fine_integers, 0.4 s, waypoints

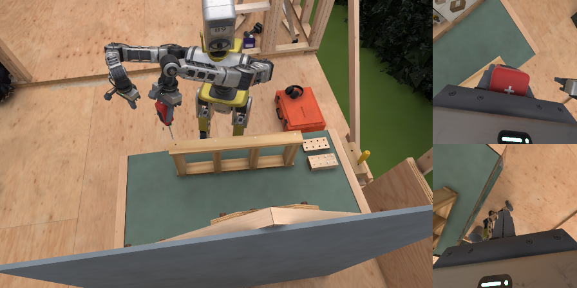R 360 -334 299, 0 0 -100, -34 -94 0, 0. L 493 -86 476, 33 -17 -93, -45 -89 0, 42. Base. Camera 1052 315 1317, -49 -17 -85, -27 96 -4
35997,-33392,29930,30933,-5393,-4,0,49328,-8560,47593,29169,-6984,5644,4176,0,0,0

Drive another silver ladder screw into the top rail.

35967,-33416,29931,30934,-5396,-6,500,49228,-8349,47106,29160,-6993,5660,1993,-1,3,2
